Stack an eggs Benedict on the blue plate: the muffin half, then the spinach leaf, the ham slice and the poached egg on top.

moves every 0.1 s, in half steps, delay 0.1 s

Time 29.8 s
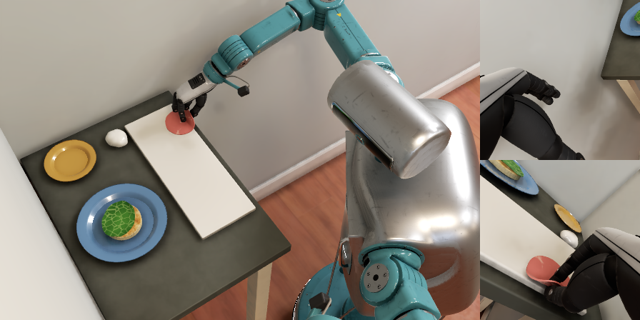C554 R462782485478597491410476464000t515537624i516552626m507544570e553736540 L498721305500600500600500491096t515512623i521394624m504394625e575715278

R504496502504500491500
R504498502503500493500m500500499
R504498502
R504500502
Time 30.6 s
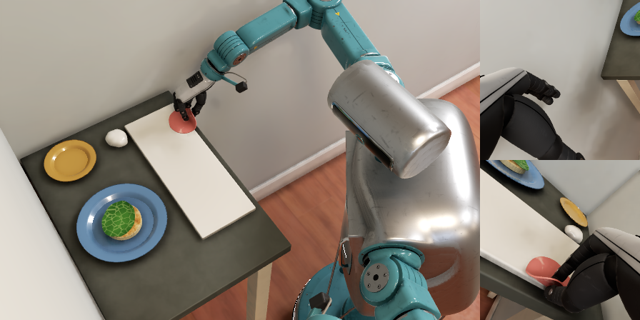C554 R463781485487599494408486463000t516537624i517552626m507544567e551735539 L498721305500600500600500491096t515512623i521394624m504394625e575715278

R500480500
R496470498499500502500
R493454497498500504500
R491434496497500505500
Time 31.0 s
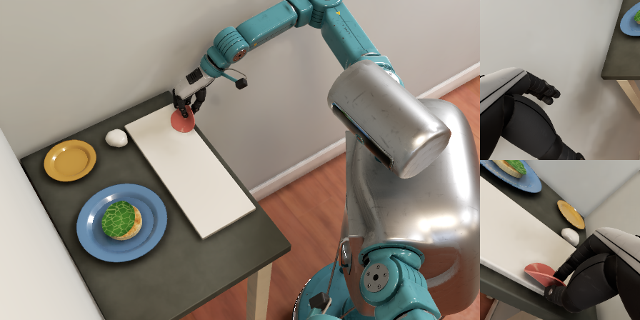C554 R463777485486599494408485463000t516537623i517552626m507544567e551734539 L498721305500600500600500491096t515512623i521394624m504394625e575715278

R486424491497500507500
R479422484498500510500
R470436466498500508500e469468481
R461456438497502505500
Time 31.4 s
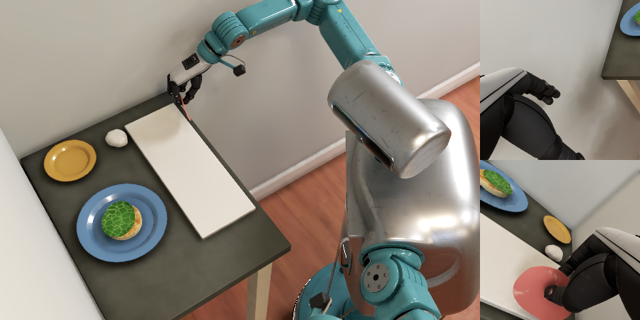C554 R461764484482598492409481463000t516537623i517552626m507544567e549730538 L498721305500600500600500491096t515512623i521394624m504394625e575715278

R456474415497502505500
R454490406498502504500
R453496403498502504500
R453498401498502504500e432476437
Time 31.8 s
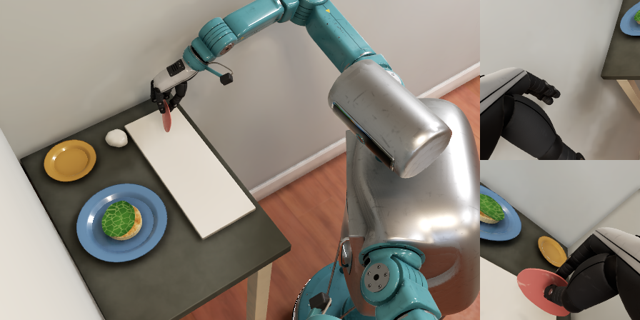C554 R451756467478597491409476465000t516537623i517552626m507544567e537724530 L498721305500600500600500491096t515512623i521394624m504394625e575715278

R453498401500502504500
R453498403500502504500
R453498403497502505500
R454502404
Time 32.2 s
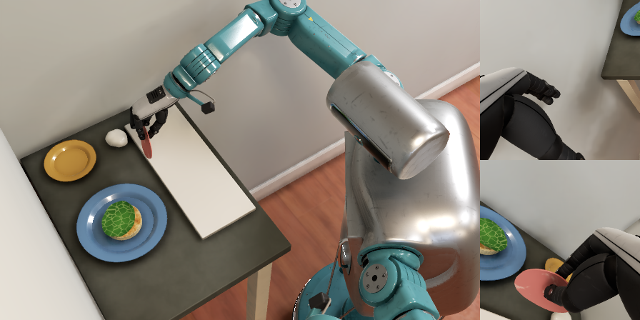C554 R442755449476597491409475466000t516537623i517552626m507544567e522720515 L497721305500600500600500491096t515512623i521394624m504394625e575715279

R453506403498502504500
R453508403500502504500
R456510405500502504500
R457510412498502504500
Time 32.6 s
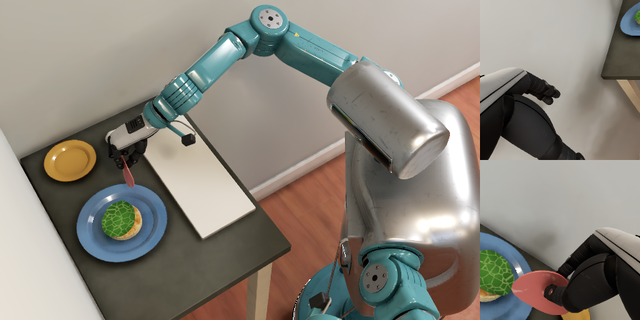C554 R431756426474596491410472468000t516537623i517552626m507544567e511720496 L498721305500600500600500491096t515512623i521394624m504394625e575715279

R463510423498502504500
R468508436
R476506451498500504500
R485504466
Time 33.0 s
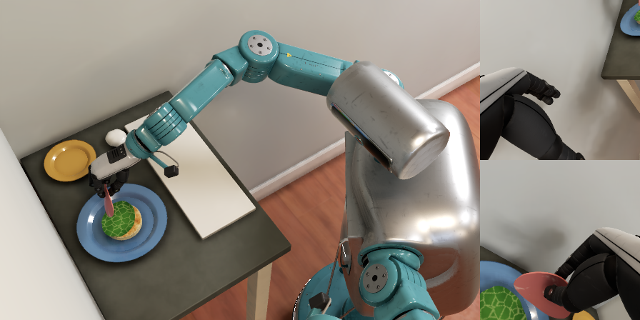C554 R423758409472596490410471469000t516537623i517552626m507544567e506723478 L498721305500600500600500491096t515512623i521394624m504394625e575715279

R491502482
R496500494
hold
hold
